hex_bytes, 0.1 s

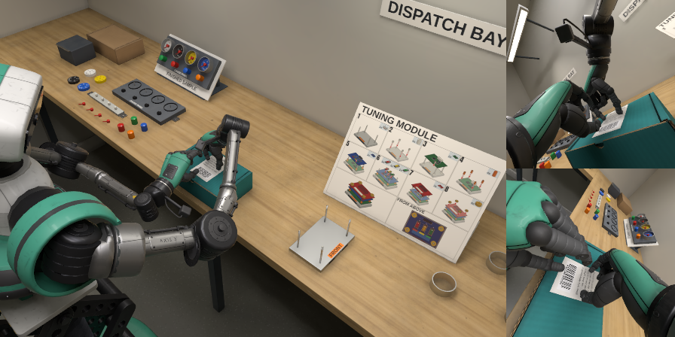R -128 919 1022, 0 100 1, -62 -1 79, 26, tips 14 18 124, 15 76 125, 6 44 74, -10 40 66, -22 39 60. L -168 885 977, 40 53 75, -24 85 -47, 21, tips 15 -21 124, 15 -72 125, 7 -43 74, -10 -40 66, -21 -39 59. Base. Camera 1886, 0 68 73, 100 0 0

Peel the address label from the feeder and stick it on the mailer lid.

800800800800800800BB2800800800800800800800800800800800800800800800800800800800800800C73800800800800800800800800800800800800800800800800800800
